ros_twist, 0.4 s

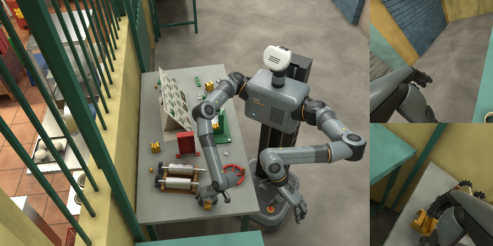R 593 -82 24, 0 0 -100, 50 -87 1, 48, tips 17 14 123, 26 79 124, 6 79 124, -13 40 67. L 606 300 346, 17 -4 -98, 5 -100 5, 96, tips 17 13 122, 29 -106 124, 6 -107 124, -18 -107 121. Base. Camera 1274 426 1547, -52 -45 -73, -58 81 -9

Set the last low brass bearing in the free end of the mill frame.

right_twist: {linear: {x: 0.001, y: -0.001, z: -0.016}, angular: {x: 0.00, y: 0.00, z: 0.00}}
right_gripper: {position: 0.048}
right_thumb: {thumb_x: 0.000, thumb_y: 0.000, thumb_z: 0.000}
right_index: {index_x: 0.000, index_y: 0.000, index_z: 0.000}
right_middle: {middle_x: 0.000, middle_y: 0.000, middle_z: 0.000}
right_ring: {ring_x: 0.000, ring_y: 0.000, ring_z: 0.000}
left_twist: {linear: {x: 0.000, y: 0.000, z: 0.000}, angular: {x: 0.00, y: 0.00, z: 0.00}}
left_gripper: {position: 0.096}
left_thumb: {thumb_x: 0.000, thumb_y: 0.000, thumb_z: 0.000}
left_index: {index_x: 0.000, index_y: 0.000, index_z: 0.000}
left_middle: {middle_x: 0.000, middle_y: 0.000, middle_z: 0.000}
left_ring: {ring_x: 0.000, ring_y: 0.000, ring_z: 0.000}
cmd_vel: {linear: {x: 0.000, y: 0.000}, angular: {z: 0.000}}
